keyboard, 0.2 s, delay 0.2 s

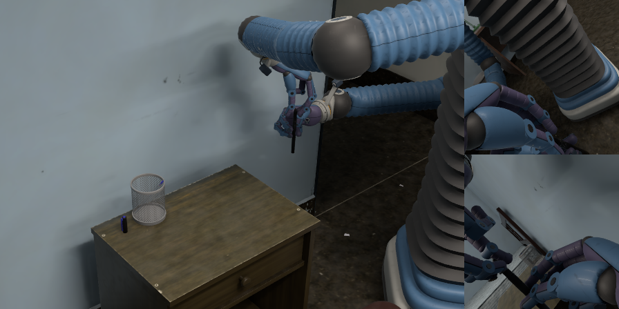R 187 977 1658, -17 -1 -98, -98 0 17, 6, tips 15 32 144, 25 53 142, 6 53 142, -10 36 58. L 178 911 1654, 2 100 -4, -98 1 -19, 16, tips 14 -27 144, 23 -58 142, 6 -58 142, -8 -32 71. Camera 1560, 1 54 84, 100 -2 0

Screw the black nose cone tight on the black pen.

R> x6 L> d1 r1 s1 q14 x1
